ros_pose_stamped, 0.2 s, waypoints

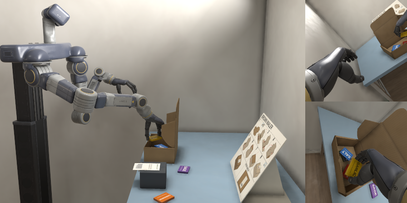R 575 33 967, -1 0 -100, 59 81 0, 65, tips 16 8 124, 21 88 125, 4 87 125, -12 87 122, -28 84 109. L 346 363 1119, 45 0 -89, -89 0 -45, 66, tips 15 -7 125, 21 -88 126, 4 -87 125, -12 -88 122, -27 -90 109. Base. Camera 917 -1586 1486, -21 96 -20, 98 21 -1
right_pose: {position: {x: 0.5748, y: 0.0326, z: 0.9674}, orientation: {x: -0.311, y: -0.950, z: 0.002, w: 0.002}}
right_gripper: {position: 0.0646}
right_thumb: {thumb_x: 0.0159, thumb_y: 0.0079, thumb_z: 0.1243}
right_index: {index_x: 0.0210, index_y: 0.0875, index_z: 0.1254}
right_middle: {middle_x: 0.0038, middle_y: 0.0875, middle_z: 0.1252}
right_ring: {ring_x: -0.0124, ring_y: 0.0869, ring_z: 0.1217}
right_little: {little_x: -0.0276, little_y: 0.0837, little_z: 0.1093}
left_pose: {position: {x: 0.3462, y: 0.3629, z: 1.1189}, orientation: {x: -0.689, y: 0.687, z: -0.165, w: 0.164}}
left_gripper: {position: 0.0659}
left_thumb: {thumb_x: 0.0152, thumb_y: -0.0067, thumb_z: 0.1246}
left_index: {index_x: 0.0210, index_y: -0.0878, index_z: 0.1259}
left_middle: {middle_x: 0.0041, middle_y: -0.0874, middle_z: 0.1253}
left_ring: {ring_x: -0.0124, ring_y: -0.0880, ring_z: 0.1216}
left_little: {little_x: -0.0274, little_y: -0.0899, little_z: 0.1090}
base: {forward: 0.0000, left: 0.0000, turn_left: 0.000}

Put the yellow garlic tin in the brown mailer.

right_pose: {position: {x: 0.5963, y: 0.0333, z: 0.9334}, orientation: {x: -0.311, y: -0.950, z: 0.001, w: 0.002}}
right_gripper: {position: 0.0501}
right_thumb: {thumb_x: 0.0152, thumb_y: 0.0309, thumb_z: 0.1213}
right_index: {index_x: 0.0207, index_y: 0.0734, index_z: 0.1250}
right_middle: {middle_x: 0.0038, middle_y: 0.0809, middle_z: 0.1248}
right_ring: {ring_x: -0.0122, ring_y: 0.0846, ring_z: 0.1217}
right_little: {little_x: -0.0278, little_y: 0.0840, little_z: 0.1094}
left_pose: {position: {x: 0.3470, y: 0.3631, z: 1.1185}, orientation: {x: -0.688, y: 0.687, z: -0.164, w: 0.164}}
left_gripper: {position: 0.0658}
left_thumb: {thumb_x: 0.0154, thumb_y: -0.0063, thumb_z: 0.1246}
left_index: {index_x: 0.0210, index_y: -0.0876, index_z: 0.1259}
left_middle: {middle_x: 0.0041, middle_y: -0.0876, middle_z: 0.1253}
left_ring: {ring_x: -0.0125, ring_y: -0.0885, ring_z: 0.1216}
left_little: {little_x: -0.0281, little_y: -0.0896, little_z: 0.1090}
